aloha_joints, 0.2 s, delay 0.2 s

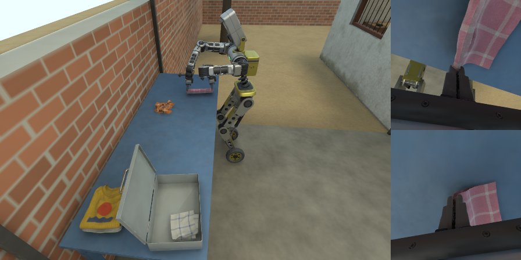R joints 96 8 -117 81 -88 64 71, 487 -10 70, 14 -3 -99, 3 -100 3, 2. L joints 90 10 -110 117 88 -68 108, 248 -18 70, -14 -4 -99, 4 -100 3, 2. Torso joints 397. Base. Camera 446 1707 1013, -1 -76 -65, -100 3 -1
[1.574, 0.176, -1.911, 2.050, 1.542, -1.189, 1.887, 0.02, 1.676, 0.132, -2.043, 1.406, -1.529, 1.121, 1.236, 0.02, 0.397, 0.000, 0.000, 0.000]

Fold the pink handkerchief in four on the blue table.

[1.553, 0.331, -2.000, 2.139, 1.449, -1.097, 1.833, 0.04, 1.614, -0.035, -2.061, 1.251, -1.552, 1.143, 1.269, 0.05, 0.397, 0.000, 0.000, 0.000]
